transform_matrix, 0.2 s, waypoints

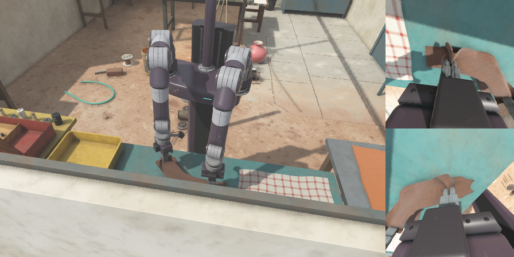R 387 -59 79, -1 0 -100, -64 -77 1, 3. L 448 199 79, -1 0 -100, 21 -98 0, 4. Base. Camera 1115 322 1032, -70 -23 -68, -34 94 3
right matrix: 0.767 -0.642 -0.009 0.387 -0.642 -0.767 -0.004 -0.059 -0.005 0.009 -1.000 0.079; gripper: 0.003
left matrix: 0.977 0.212 -0.013 0.448 0.212 -0.977 0.001 0.199 -0.013 -0.004 -1.000 0.079; gripper: 0.004
base: 0.000 0.000 0.000

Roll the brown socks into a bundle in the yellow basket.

right matrix: 0.768 -0.641 -0.009 0.379 -0.641 -0.768 -0.005 -0.056 -0.003 0.010 -1.000 0.057; gripper: 0.001
left matrix: 0.977 0.211 -0.012 0.441 0.211 -0.977 0.001 0.201 -0.012 -0.003 -1.000 0.058; gripper: 0.000
